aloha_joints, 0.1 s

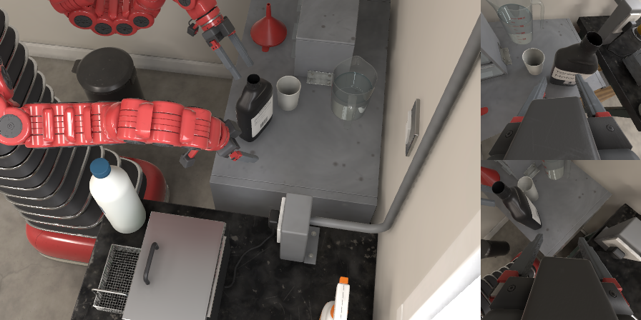R joints 59 19 -36 15 -11 -38 -40, 697 -176 235, 33 40 -86, 63 -76 -11, 73. L joints 10 7 2 32 36 -35 2, 643 92 169, 60 -42 -68, -31 -90 29, 59. Torso joints 815. Camera 855 -813 1351, -13 47 -88, 98 18 -5
[0.172, 0.115, 0.031, 0.559, 0.635, -0.617, 0.034, 0.74, 1.031, 0.329, -0.635, 0.255, -0.184, -0.660, -0.704, 0.91, 0.815]

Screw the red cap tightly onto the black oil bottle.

[0.119, 0.108, 0.075, 0.569, 0.591, -0.620, 0.267, 0.74, 0.850, 0.245, -0.607, 0.335, -0.292, -0.681, -0.986, 0.91, 0.815]
